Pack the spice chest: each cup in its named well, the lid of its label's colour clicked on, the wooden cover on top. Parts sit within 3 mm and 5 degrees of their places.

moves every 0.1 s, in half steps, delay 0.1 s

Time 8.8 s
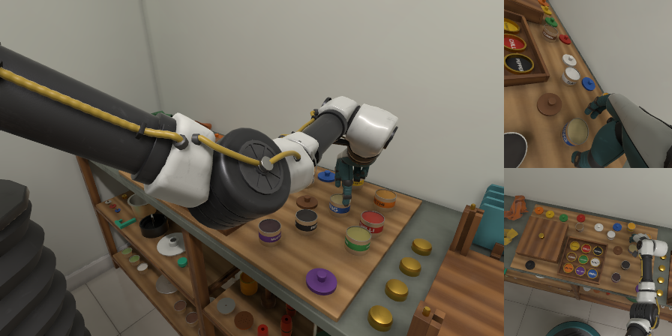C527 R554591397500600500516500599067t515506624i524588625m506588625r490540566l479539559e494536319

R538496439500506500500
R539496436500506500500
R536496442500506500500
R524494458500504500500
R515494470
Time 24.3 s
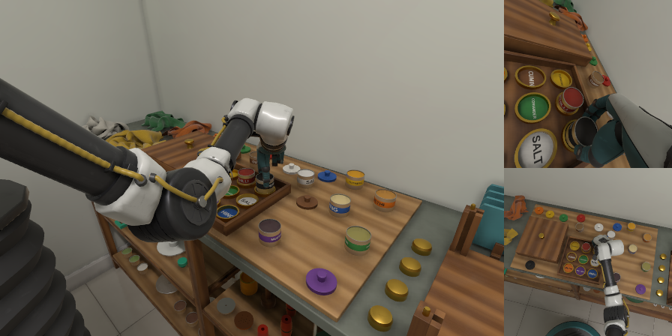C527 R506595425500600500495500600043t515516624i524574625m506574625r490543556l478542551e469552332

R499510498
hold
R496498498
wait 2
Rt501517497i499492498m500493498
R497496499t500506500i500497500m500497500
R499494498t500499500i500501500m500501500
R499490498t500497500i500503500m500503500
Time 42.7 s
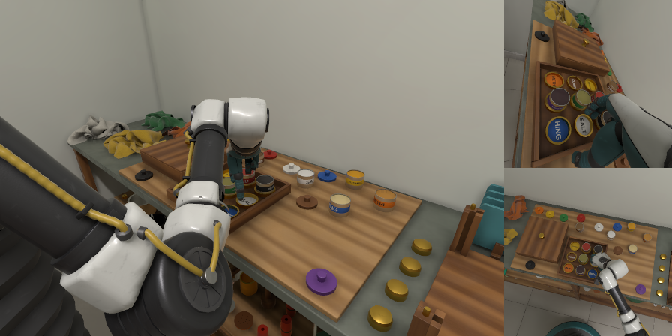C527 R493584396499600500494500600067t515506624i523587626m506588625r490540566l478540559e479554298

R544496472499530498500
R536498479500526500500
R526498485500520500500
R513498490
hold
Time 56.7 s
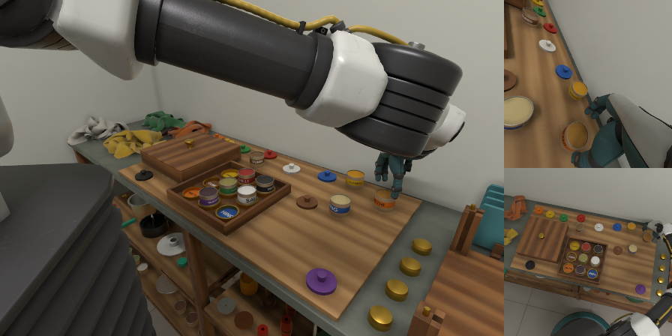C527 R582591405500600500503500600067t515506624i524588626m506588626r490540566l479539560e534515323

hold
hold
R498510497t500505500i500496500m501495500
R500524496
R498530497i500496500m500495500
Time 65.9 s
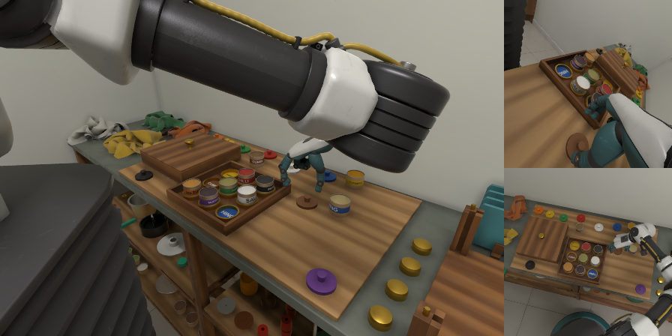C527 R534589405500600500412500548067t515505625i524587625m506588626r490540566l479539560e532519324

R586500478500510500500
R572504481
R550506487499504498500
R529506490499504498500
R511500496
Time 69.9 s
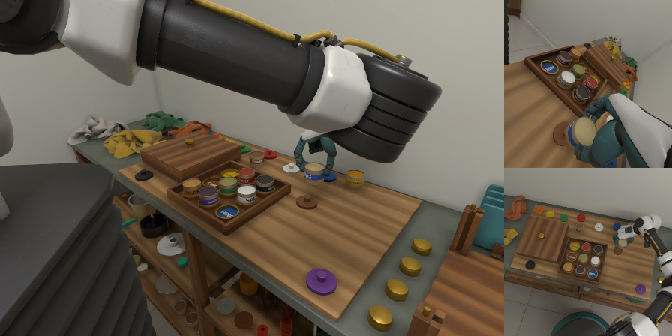C527 R532581414500600500417500556043t515516624i524574625m506573625r490542557l479541552e531521327

R404496514500528500500r500501499l500501499
R409496502502534499500
R417496492502536499500
R424498484501536502500
R432498479501534502500
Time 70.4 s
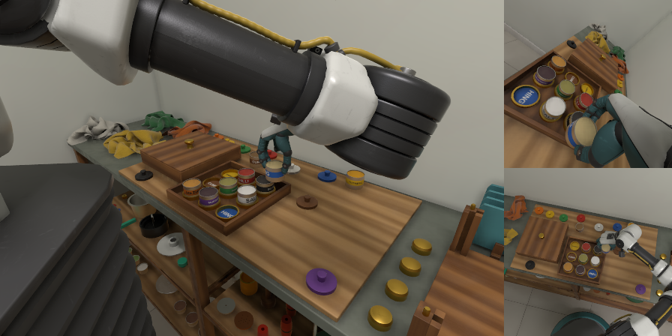C527 R507581415501600500439501579043t515516624i524574625m506573625r490543556l478542551e532520319

R439498475500534500500
R443498473500534500500
R445498472501534502500
R448500470501536502500
R453502467500536500500
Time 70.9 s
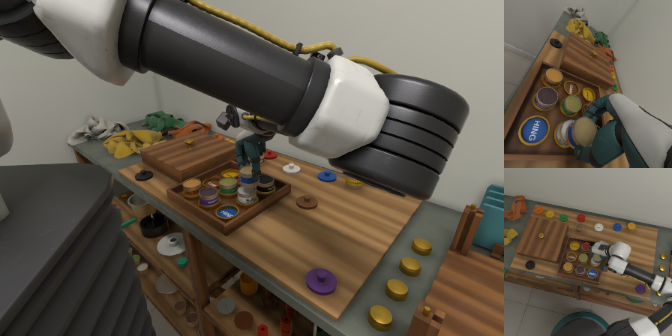C527 R492581408500600500466500594043t515516624i524574625m506573625r490543556l478542551e528528310

R455506466500536500500
R457514465500534500500
R464526470499528498500
R471536478499522498500
R481536488500514500500
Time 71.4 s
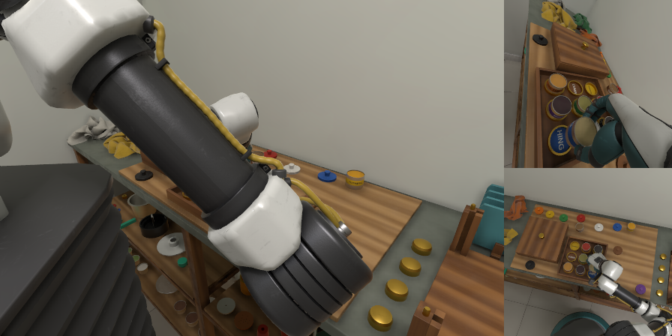C527 R482587399500600501494499600043t515516624i524574625m506573625r490543556l478542551e499556298

R490528494498506501500
R497514499
R498504501
hold
hold
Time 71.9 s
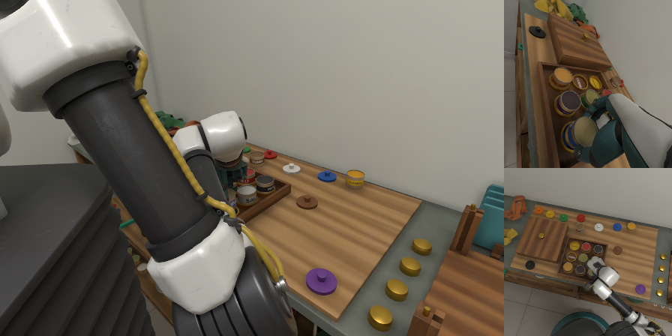C527 R481591398500600500497500600043t515516624i524574625m506573625r490543556l478542551e493559297

hold
hold
R499498503
hold
hold
R497498502
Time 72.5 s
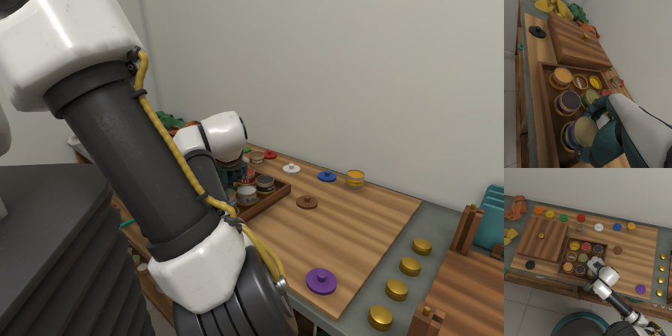C527 R481591399500600500497500600043t515516624i524574625m506573625r490543556l478542551e493559297

hold
hold
R498506501
R499514503
R497518502
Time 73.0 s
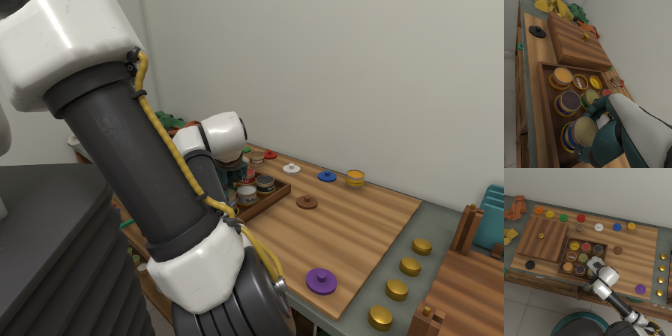C527 R481592399500600500497500600043t515516624i524574625m506573625r490543556l478542551e492560297

R497518502
R498516501
R498514501
R498508501m500490498
hold
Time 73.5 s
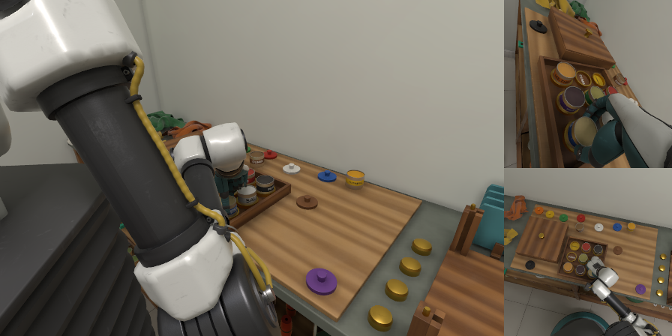C527 R481597399500600500497500600043t515516624i524574625m506573625r490543556l478542551e489561296

hold
Rt501511499i499494500m500495499
R498498501t499500500i500499500m500500499
R498496501t500498500i500502500m500502500
R498492501t500496500i500504500m500504500
R498478501t500491500i500511500m500513500r500499502l500499501
R502464503t500490500i500511500m500513500r500498506l501498505
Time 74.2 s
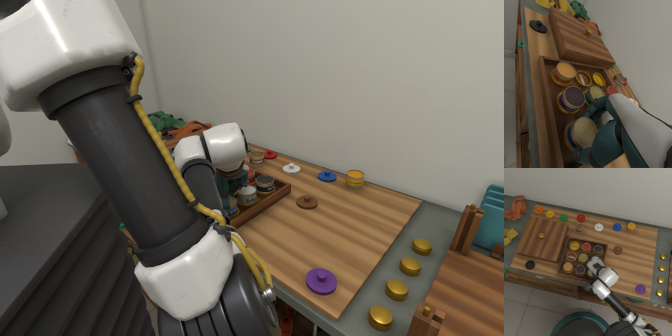C527 R481595399500600500497500600054t515511624i524580625m506579625r490542556l478542551e490561297

R528464512501504497500t500494500r500499505l500499504
R557474523500506500500t500499500m500503500r500499503l501498504
R581484532500508500500r500500502l500499504
R591490538500510500500r500500502l501499504
R594492538500512500500r500500502
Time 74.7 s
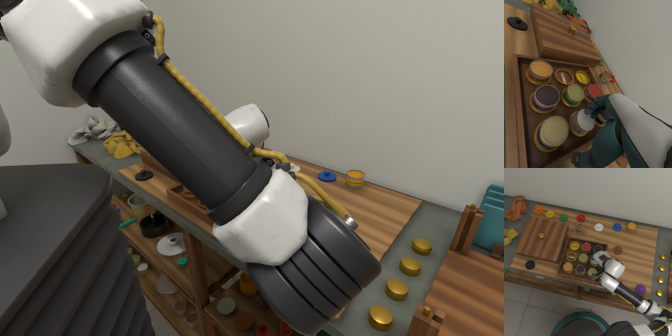C527 R498589405500600500503500600067t515506624i524587625m506588625r490541562l478539558e517542302

R593494537500510500500r500500502
R593496537500510500500r500500502l500500501
R594496538502510499500r500500502
R595496537501510497500
R595496537501510497500
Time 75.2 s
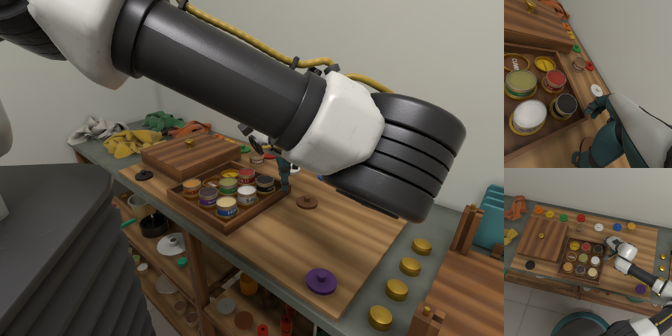C527 R524589415500600500512500599067t515506624i524587625m506588625r490541565l478539560e530525311

R595498537500510500500r500500501
R595498537500510500500
R594498536501512497500
R594498536501512497500
R593498537500510500500
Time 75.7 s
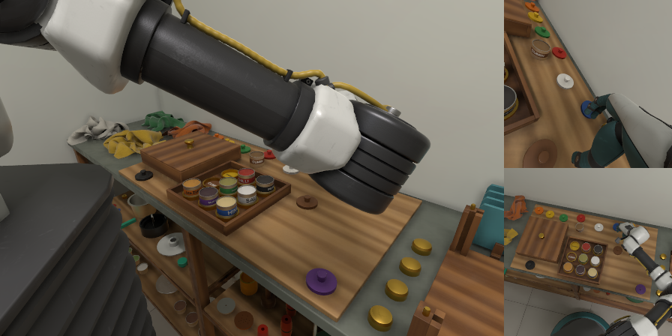C527 R553589425499600500523500597067t515506624i524587625m506588625r490541566l478539560e526531322

R592498535500510500500
R580502530501508497500
R565504525501506497500
R545504518501506497500
R527502510
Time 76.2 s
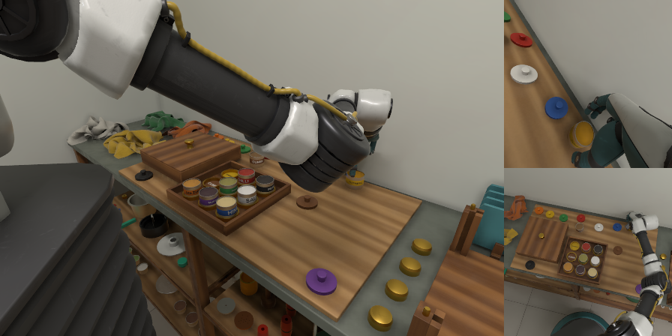C527 R571591432499600500529500596067t515506624i524587625m506588625r490541566l478539560e520534342

R511502503
hold
hold
hold
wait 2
R495494496
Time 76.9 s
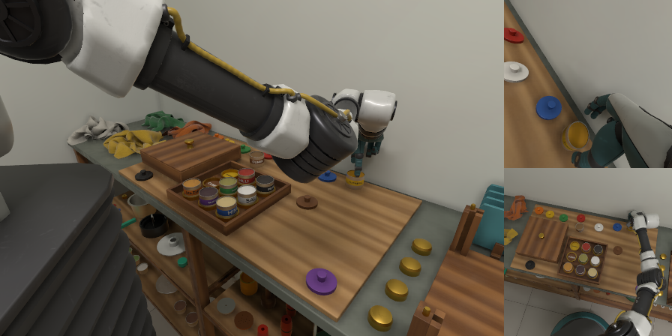C527 R572591433500600500529500596067t515506624i524587625m506588625r490541566l478539560e519534344

hold
R497494495
hold
hold
R499510498t500505500i500494500m500495500
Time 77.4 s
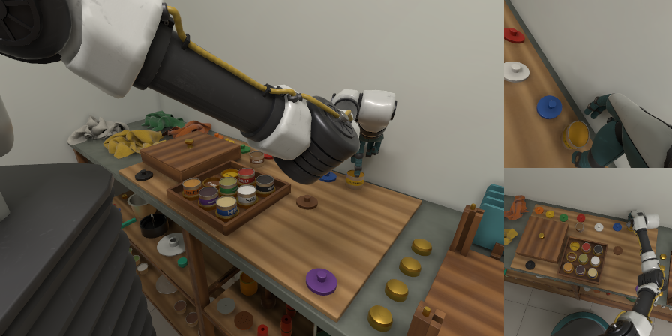C527 R572591432500600500529500596067t515506624i524587625m506588625r490541566l478539560e519534343

R499524498
R497530499t500505500i500494500m500495500
R497524499t500504500i500495500m500495500
R499514498t500504500i500495500m500495500
R498508497t500504500i500495500m500495500
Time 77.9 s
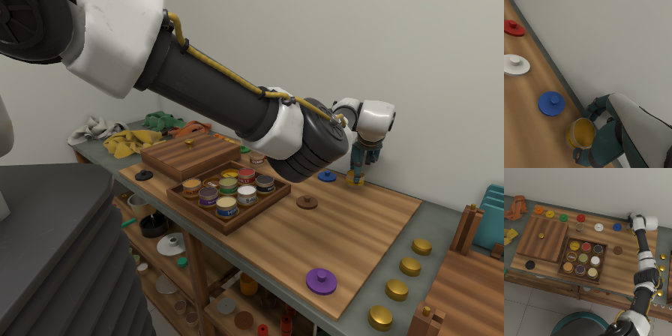C527 R572598432500600500529500596052t515512624i524579625m506580625r490541566l478539560e516536347

R496502498t500504500i500495500m500495500
Rt500504500i500495500m500495500
Rt500499500i499500500m500495500
Rm500495500
Rt501505500i499498500m500499500
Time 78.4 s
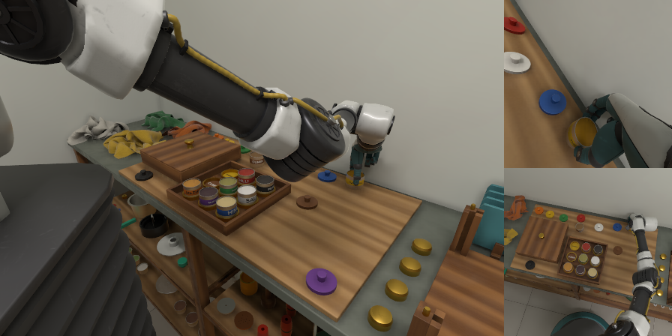C527 R572599432500600500529500596047t515513625i523576625m506574626r490541566l478539560e516536348

Rt501514498i500493499m500496498r500500498l501501498
Rt501522496i500490498m500493497r500500497
Rt501522496i499490498m500491497l501500497
R496492498i499488498m500490497r500500497l500500497
R496476498t502521496r500500497
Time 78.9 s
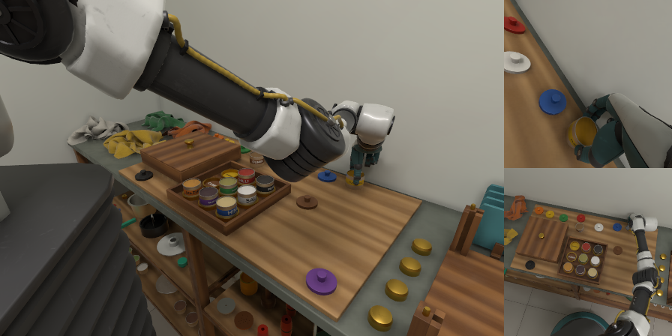C527 R572598432500600500529500596043t514516624i524574625m506574625r490541562l479539556e516536347

R496456498r500500497l500500498
R489436497r500500497l501501498
R475426501500498500500
R447432505498494501500r500501497l500501498
R421446511498492501500
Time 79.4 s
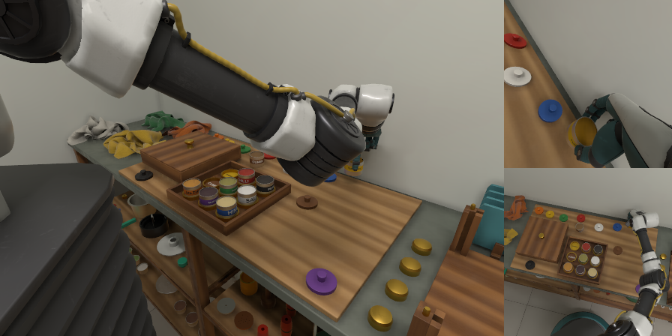C527 R567584433500600500527500596043t514516624i524574625m506574625r490541559l479540553e521534340

R405470516500490500500
R399488517500490500500r500501498l500501498
R396498516500490500500
R395498519501490502500
R395496519501490502500
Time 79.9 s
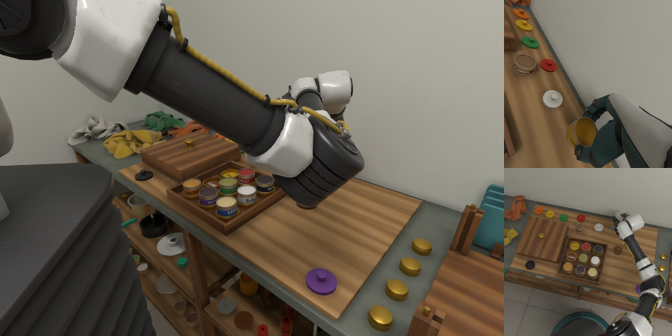C527 R541581438500600500519500598043t514516624i524574625m506573625r490542556l478542551e516541336

R397496518500490500500
R394496517500488500500
R394496517498488501500
R397496518498490501500
R397496518500490500500
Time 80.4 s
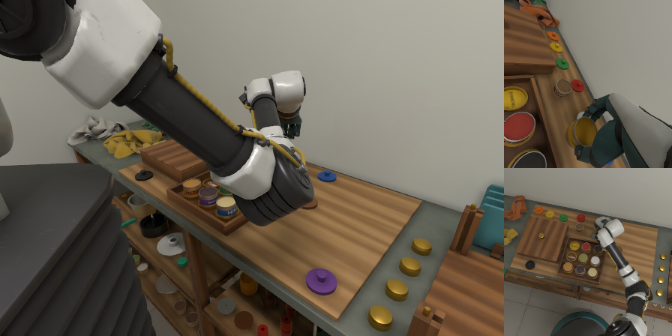C527 R511581444500600500508500600043t514516624i524574625m506573625r490542556l478542551e501553342

R394498517500490500500
R397498518500488500500
R397502518500488500500
R403508517500490500500t503521496i498488498r499501500
R424526512500494500500
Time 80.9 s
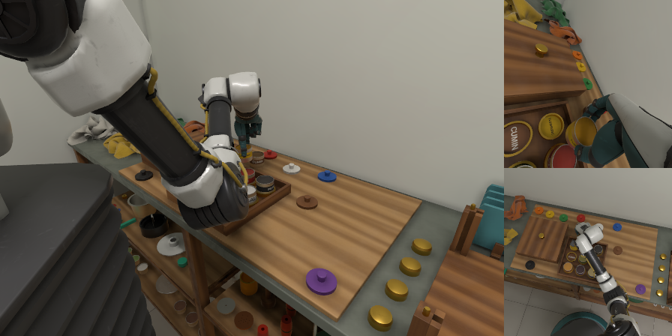C527 R484583449500600500499500600043t515516624i524574625m506573625r490542556l478542551e477561350

R448540507501496502500
R475540501
R490528499500498500500
R497512499
R497502499
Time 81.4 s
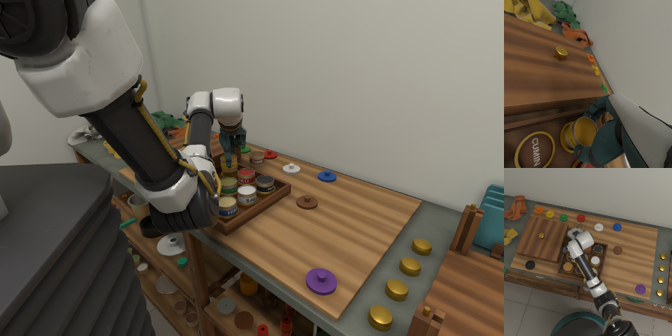C527 R480591450500600500497500600043t515516624i524574626m506573625r490543556l478542551e470563350

hold
hold
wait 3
R502496499
hold
hold
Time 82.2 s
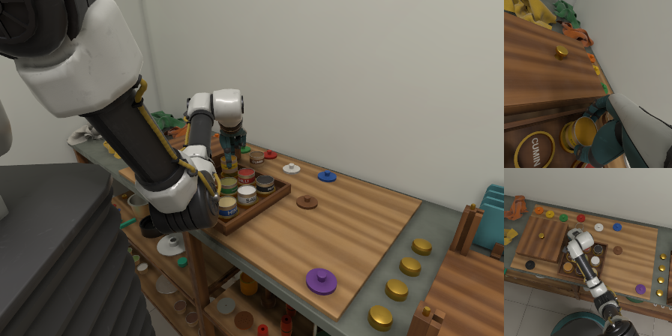C527 R480591450500600500497500600043t515516624i524574626m506573625r490543556l478542551e470563350

hold
R496502498
R496510498
R496516498
R497516499
R499514498
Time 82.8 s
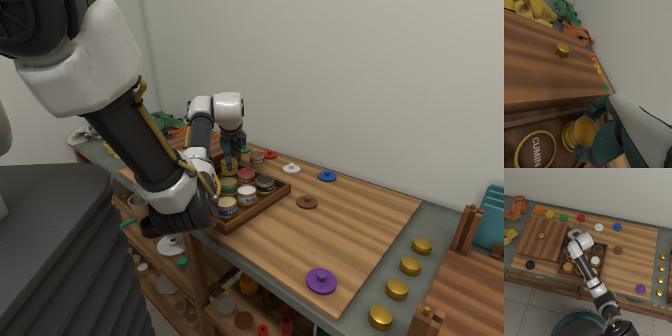C527 R480594450500600500497500600043t515516624i524574626m506573625r490543556l478542551e469563349

R501512497
R499506498
R499500498
hold
hold
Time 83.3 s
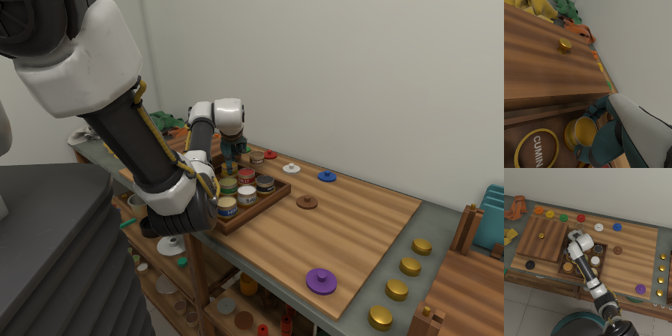C527 R480597450500600500497500600043t515516624i524574625m506573625r490543556l478542551e469563349

hold
Rt501516497i499491498m500493498
R497494499t500506500i500497500m500498500
Rt500499500i500501500m500501500
R497490499t500497500i500503500m500503500
R499474498t500496500i500505500m500505500
R504458502t500488500i500514500m500514500r500500503l500499504
R523460524t500492500i500511500m500512500r500499504l500499503
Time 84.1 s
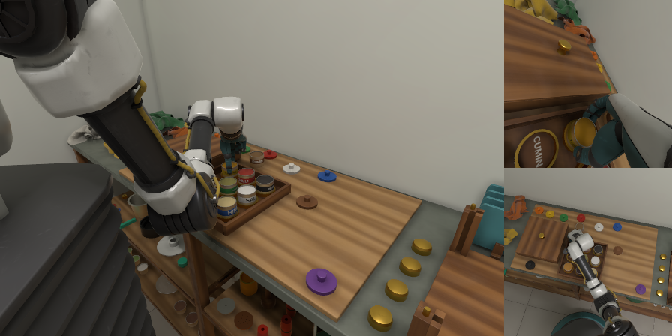C527 R480593450500600500497500600052t515512624i524579626m506578625r490543556l478542551e470563350

R543472547t500496500m500508500r500498507l501498505
R562484568m500502500l500500503
R569492576r500500503l500500503
R563496570r500500502l500500502
R553500555r500500502
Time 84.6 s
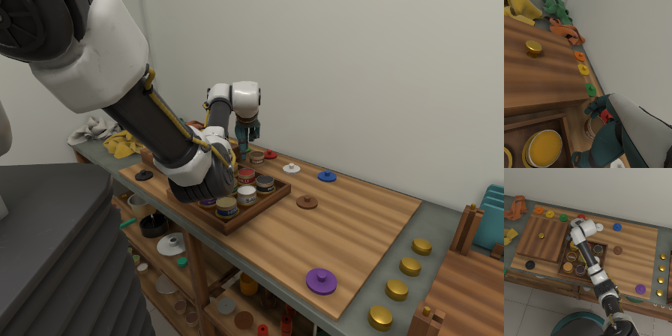C527 R494589465500600499497501600068t515505625i524588626m506588625r490541563l478540557e477551367

R534504536l501500501
R519506521l501500501
R508502509r500499501
R501498502
Rl500499501
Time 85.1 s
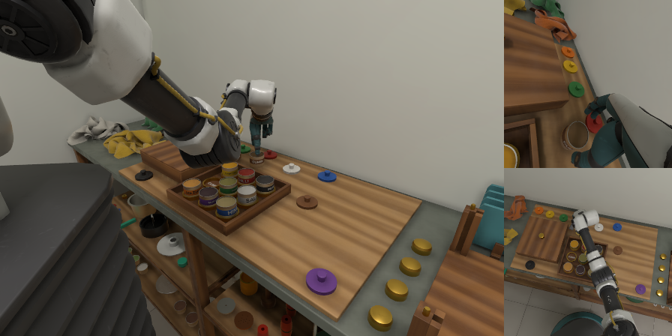C527 R502591473500600500497500600068t515505625i524588626m506588625r490540566l478539559e479544373

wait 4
R496496498
hold
hold
R498496497
hold
R500504496t500504500i500496500m500495500
R500516496
R499526494t500504500i500496500m500495500
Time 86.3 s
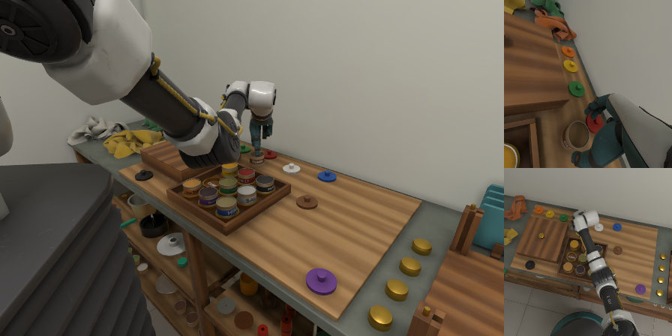C527 R501593472500600500497500600062t515508625i524585626m506584625r490540566l478539559e478545373

R498526497t500504500i500496500m500495500
R498522497t500504500i500496500m500495500
R497512499t500504500i500495500m500495500
Rt500504500i500495500m500495500
R497498499t500504500i500495500m500495500
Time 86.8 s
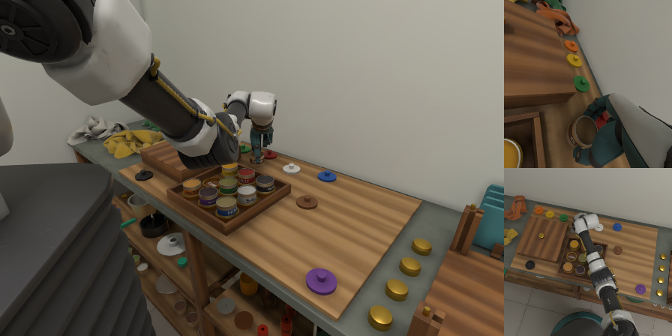C527 R501599472500600500497500600050t515514625i524579626m506577625r490540566l478539559e478545373

Rt500504500i500495500m500495500
R498496497t500499500i500494500m500499500
Rt500501500i500499500m500499500
Rt500509499i499497499m500496499r500501499l501500499
Rt501518497i499494498m500492497r500500497l501500497
Rt501522496i499490498m500490497
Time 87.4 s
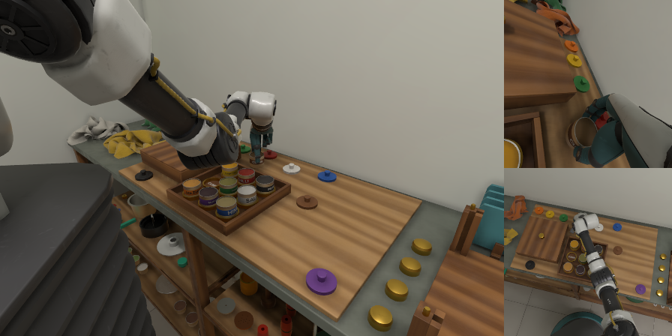C527 R501599472500600500497500600044t515516624i524575625m506574625r490540564l479539557e478545373

Rr500500497l501500497
Rt502521496i499489498m500489497r500500497l501501498
Rl501501498
R499494498r500500497l500500498
hold
Rr500501497l500500498
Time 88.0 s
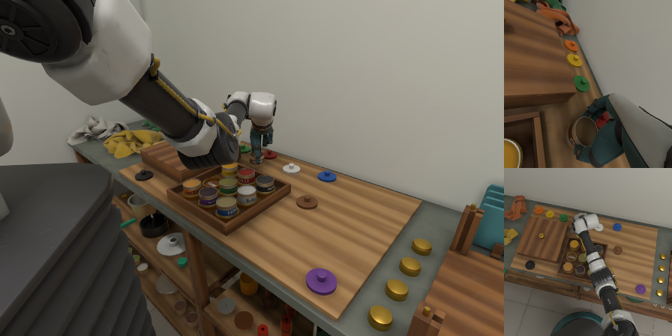C527 R502599472500600500497500600043t515516624i524574625m507574625r490540560l479540554e478545373

hold
hold
R496476498r500501498l500501499
R495456496
R492436491
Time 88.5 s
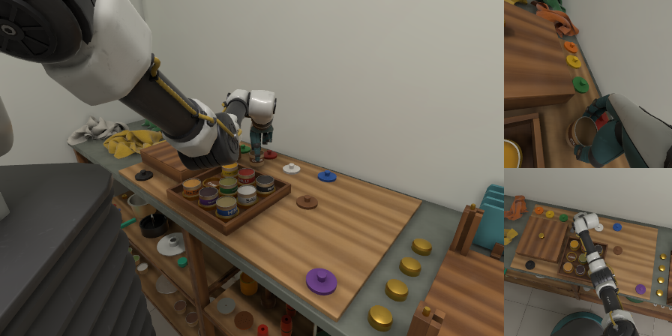C527 R501593472500600500497500600043t515516624i524574625m507574625r490541557l478541552e478546372

R485426481500498500500r499501499l500501499
R465432463500496500500
R446448443500494500500
R432472431500492500500
R429488425500492500500
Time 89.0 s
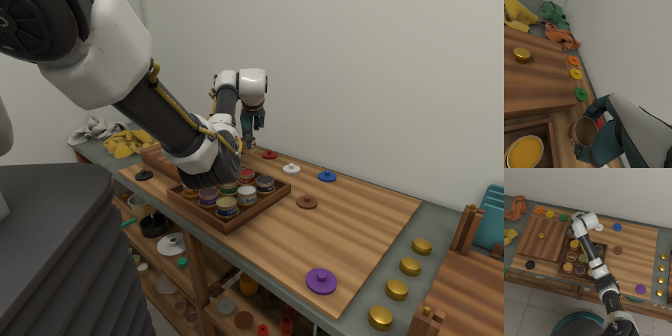C527 R491581461501600501493499600043t515516624i524574625m507574625r490542556l478542551e478554362

R425498423498492501500
R425500423498492501500
R425504423498492501500
R431512429498492501500
R445528444498494501500
